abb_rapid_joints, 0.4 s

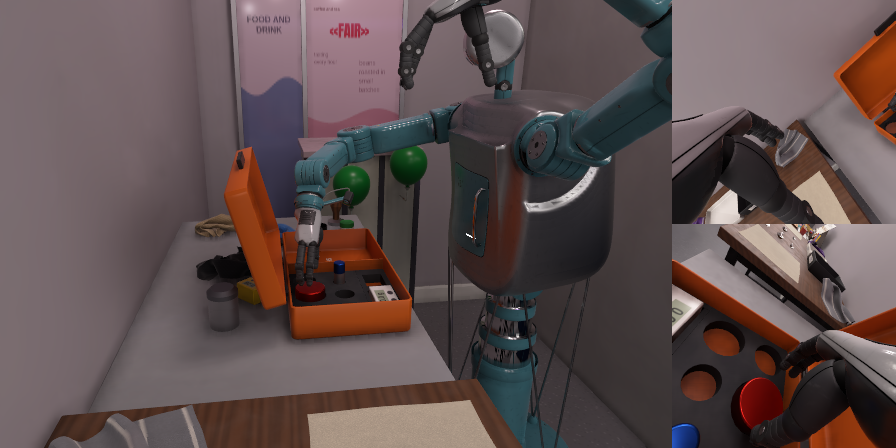R joints 88 8 -90 72 86 -49 -10, 533 89 894, 0 0 -100, 31 95 0, 74, tips 15 2 125, 21 91 126, 4 91 125. L joints 24 120 26 94 118 -90 16, 372 428 1315, 0 0 -100, -100 0 0, 96, tips 15 12 123, 21 -106 124, 4 -106 125. Torso joints 277. Base. Camera 626 1099 1340, -14 -94 -31, -99 15 0
T_ROB_R: MoveAbsJ [87.6,7.7,-89.8,71.9,85.9,-49.0,-10.1], vmax, fine, tool0;
T_ROB_R: g_MoveTo 74.1;
T_ROB_R: Set_thumb [15.2,2.2,124.6];
T_ROB_R: Set_index [21.3,91.2,125.6];
T_ROB_R: Set_middle [3.8,91.3,125.3];
T_ROB_L: MoveAbsJ [24.4,119.7,25.8,94.2,117.6,-89.7,16.1], vmax, fine, tool0;
T_ROB_L: g_MoveTo 96.0;
T_ROB_L: Set_thumb [15.1,11.9,123.1];
T_ROB_L: Set_index [21.2,-105.6,124.3];
T_ROB_L: Set_middle [4.1,-106.2,125.3];
Set_torso [276.7];
Set_base [0.0,0.0,0.0];

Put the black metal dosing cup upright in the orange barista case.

T_ROB_R: MoveAbsJ [88.6,9.3,-89.2,74.1,86.3,-50.0,-9.4], vmax, fine, tool0;
T_ROB_R: g_MoveTo 74.3;
T_ROB_R: Set_thumb [15.2,1.7,124.6];
T_ROB_R: Set_index [21.3,91.4,125.6];
T_ROB_R: Set_middle [3.9,91.7,125.3];
T_ROB_L: MoveAbsJ [24.4,119.7,25.9,94.2,117.6,-89.7,16.2], vmax, fine, tool0;
Set_base [0.0,-0.1,0.0];
